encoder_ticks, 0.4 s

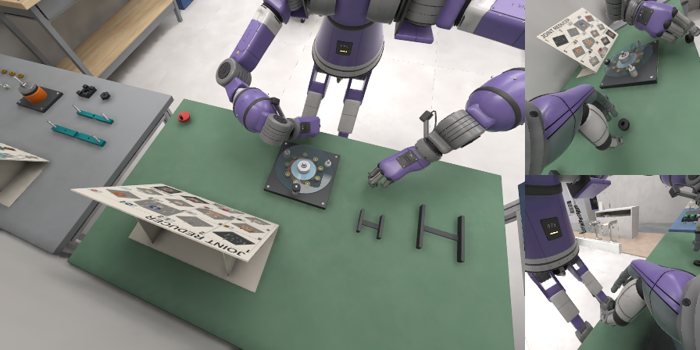R joints 77 28 -61 93 109 -101 -34, 320 -51 40, -60 -23 -76, -36 93 0, 26, tips 15 18 125, 15 75 126, 6 43 74, -10 40 66. L joints 130 71 -123 115 92 -33 -11, 459 225 44, 0 0 -100, -64 77 0, 35, tips 15 -22 124, 24 -72 125, 6 -71 125, -10 -40 66. Torso joints 418. Base. Camera 877 59 696, -42 -24 -88, -36 93 -8
2924,2368,1352,3110,3284,899,1658,26,15,18,125,15,75,126,6,43,74,-10,40,66,3531,2861,643,3362,3097,1676,1919,35,15,-22,124,24,-72,125,6,-71,125,-10,-40,66,418,0,0,2048

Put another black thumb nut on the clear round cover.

2907,2379,1351,3127,3249,924,1631,14,15,29,123,15,66,124,6,43,73,-10,40,65,3531,2860,643,3361,3097,1676,1919,35,15,-22,124,24,-72,125,6,-71,125,-10,-40,66,418,0,0,2048
